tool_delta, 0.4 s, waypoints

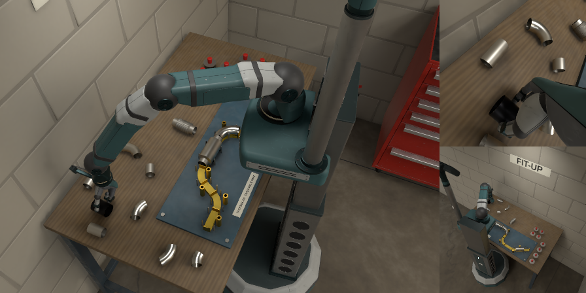R -416 1269 692, -29 80 -53, 38 60 70, 28, tips 15 16 124, 14 74 125, 6 44 67. Base. Camera 2162, 0 80 60, 100 0 0

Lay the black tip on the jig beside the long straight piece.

R492478428500494491485t502528493i504474493m500501496 B500500500
